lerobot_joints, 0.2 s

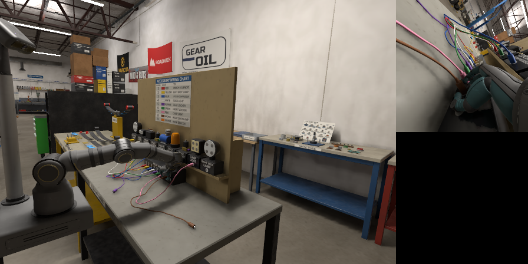R joints 18 73 35 47 19 63 -114, 626 108 904, 21 21 -95, -9 98 20, 14, tips 14 20 90, 14 59 92, 5 36 62. Torso joints 582. Base. Camera -12 -943 1383, 64 76 -15, 77 -64 4
{"j1.pos": 18.1, "j2.pos": 72.5, "j3.pos": 34.7, "j4.pos": 47.4, "j5.pos": 19.3, "j6.pos": 63.1, "j7.pos": -114.4, "grip.pos": 18, "thumb_x.pos": 14.2, "thumb_y.pos": 20.5, "thumb_z.pos": 90.3, "index_x.pos": 14.1, "index_y.pos": 58.6, "index_z.pos": 91.8, "middle_x.pos": 5.4, "middle_y.pos": 36.3, "middle_z.pos": 61.9, "t1.pos": 581.8, "forward.pos": 0.0, "left.pos": 0.0, "turn_left.pos": 0.0}

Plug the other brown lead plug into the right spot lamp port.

{"j1.pos": 18.6, "j2.pos": 71.3, "j3.pos": 34.9, "j4.pos": 48.7, "j5.pos": 19.5, "j6.pos": 63.1, "j7.pos": -114.2, "grip.pos": 18, "thumb_x.pos": 14.4, "thumb_y.pos": 20.3, "thumb_z.pos": 90.4, "index_x.pos": 13.8, "index_y.pos": 58.4, "index_z.pos": 91.9, "middle_x.pos": 5.5, "middle_y.pos": 37.0, "middle_z.pos": 61.3, "t1.pos": 581.8, "forward.pos": 0.0, "left.pos": 0.0, "turn_left.pos": 0.0}
